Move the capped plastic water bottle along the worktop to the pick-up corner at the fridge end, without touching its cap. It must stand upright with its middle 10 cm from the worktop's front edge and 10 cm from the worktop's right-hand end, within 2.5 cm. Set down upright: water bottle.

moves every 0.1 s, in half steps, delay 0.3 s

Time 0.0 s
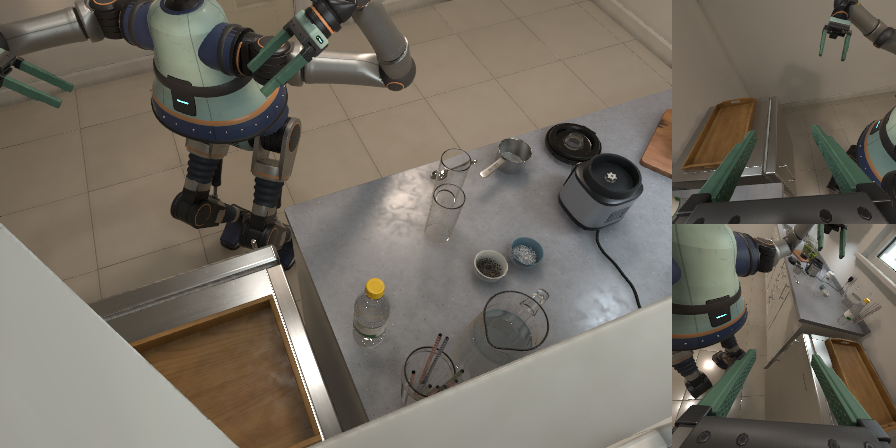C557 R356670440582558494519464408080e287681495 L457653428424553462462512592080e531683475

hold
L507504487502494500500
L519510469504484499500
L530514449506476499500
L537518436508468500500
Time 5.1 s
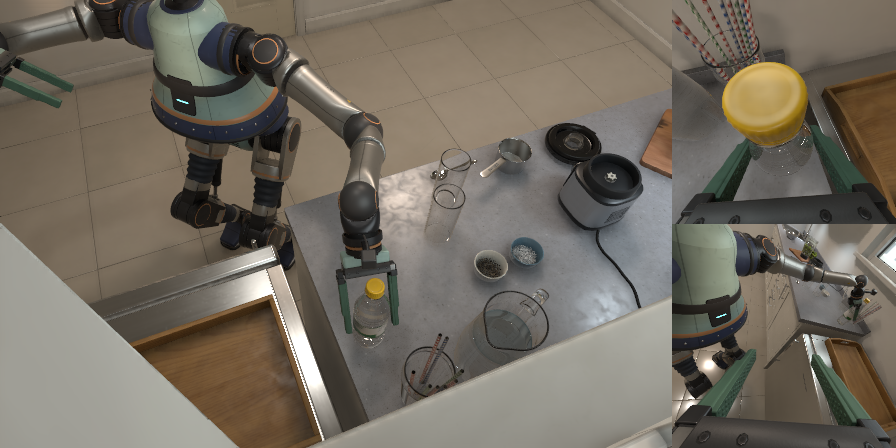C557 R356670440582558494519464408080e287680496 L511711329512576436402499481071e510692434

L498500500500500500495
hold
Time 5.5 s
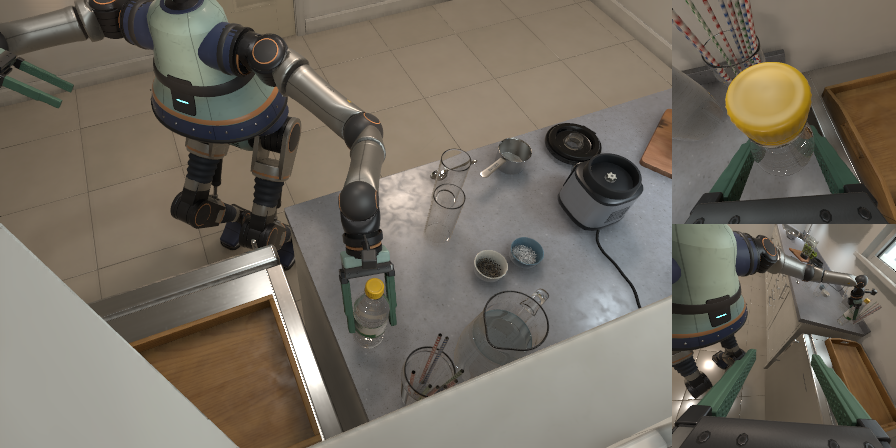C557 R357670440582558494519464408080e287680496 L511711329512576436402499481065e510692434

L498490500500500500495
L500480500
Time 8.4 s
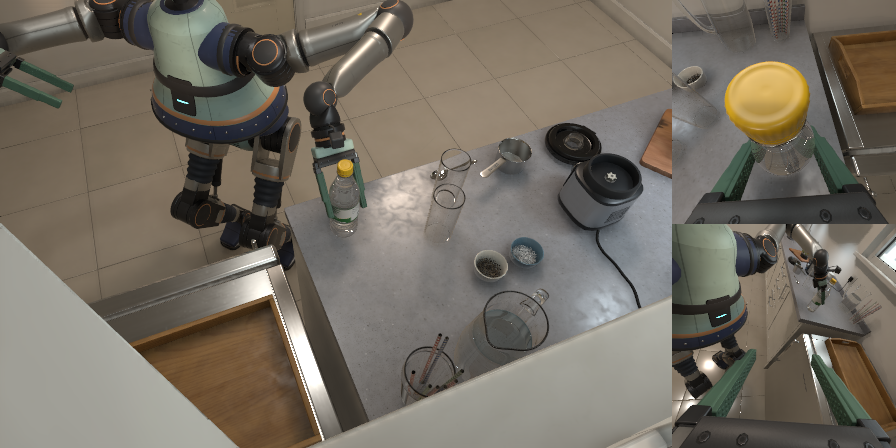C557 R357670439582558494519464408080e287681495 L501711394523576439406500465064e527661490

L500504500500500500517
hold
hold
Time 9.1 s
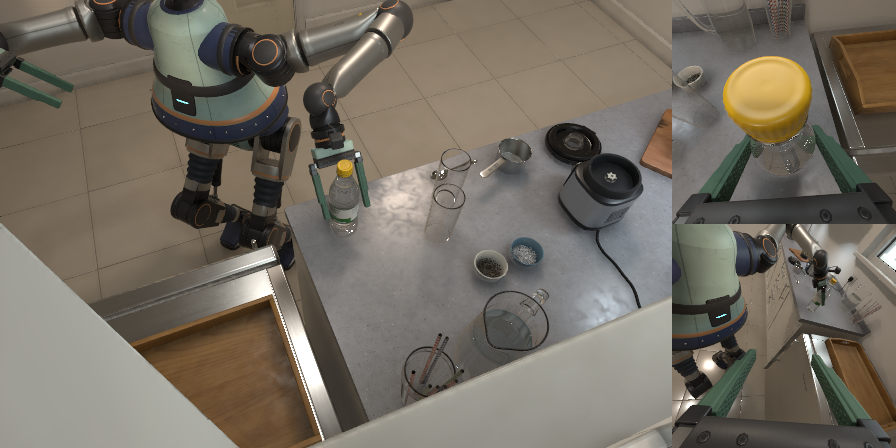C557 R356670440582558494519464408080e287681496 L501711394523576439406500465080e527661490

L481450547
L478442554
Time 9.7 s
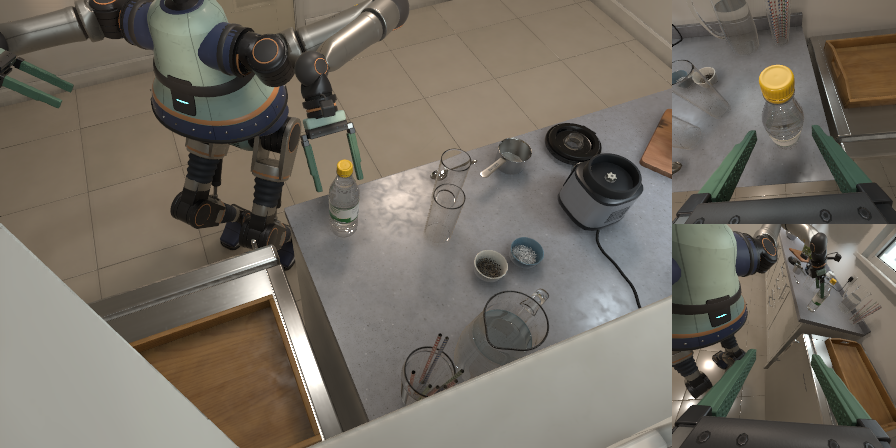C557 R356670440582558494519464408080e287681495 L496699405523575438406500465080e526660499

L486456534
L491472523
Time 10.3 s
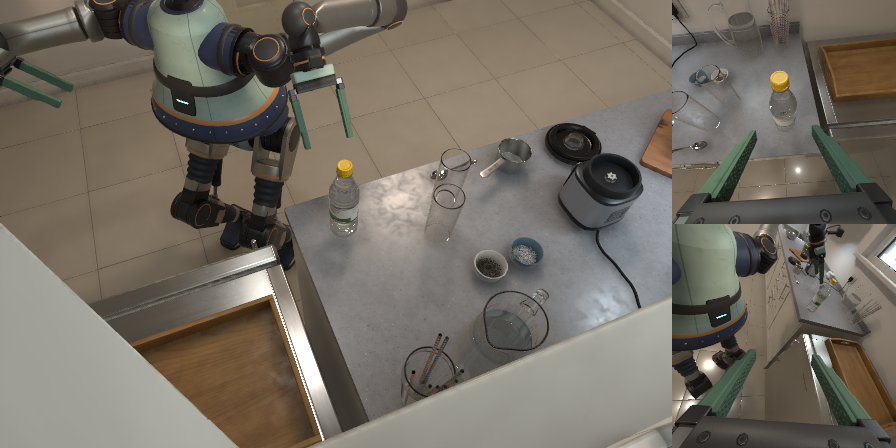C557 R356670440582558494519464408080e287681495 L491684418524576439407500464080e525662503

hold
hold
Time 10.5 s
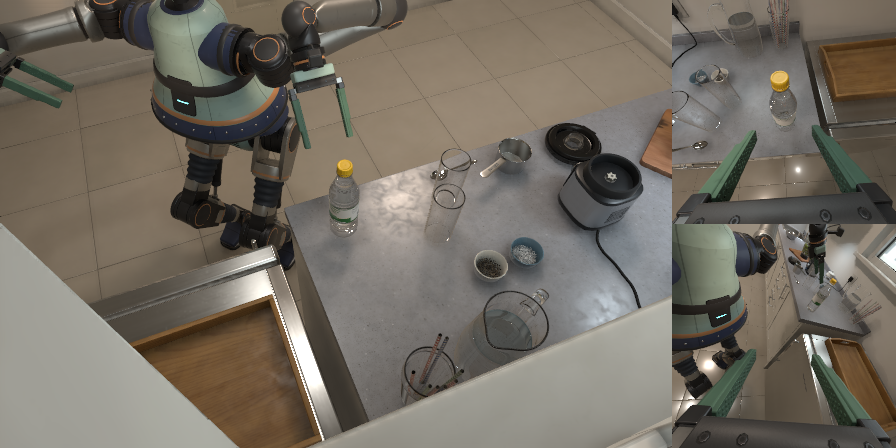C557 R357670440582558494519464408080e287681495 L491684419523576439407500464080e525662503

hold
hold
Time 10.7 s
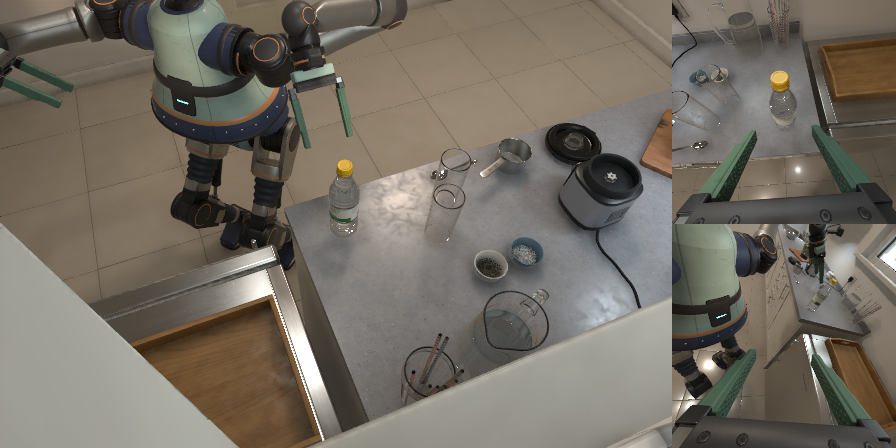C557 R356670440582558494519464408080e287681495 L491684419523576439407500464080e525662503

hold
hold
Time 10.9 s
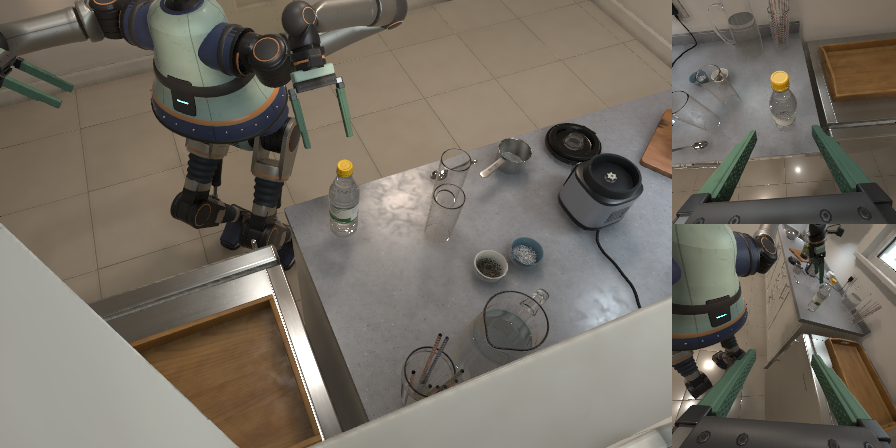C557 R356670440582558494519464408080e287681495 L491684419523576439407500464080e525662503

hold
hold
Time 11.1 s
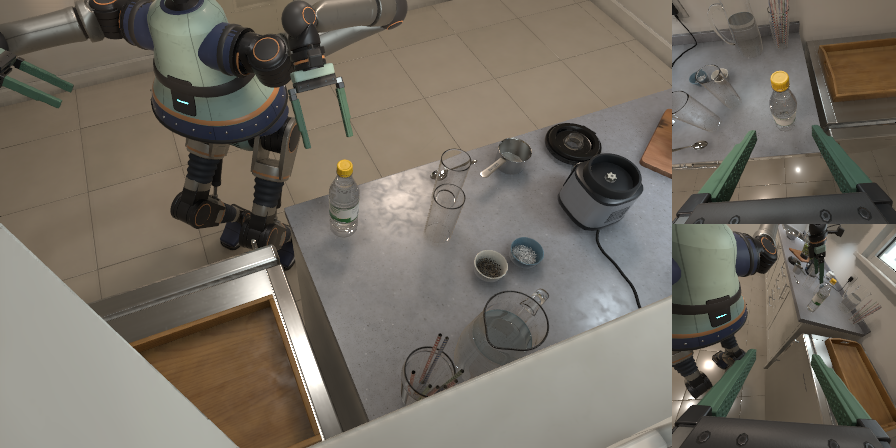C557 R356670440582558494519464408080e287681495 L491684419523576439407500464080e525662503

done
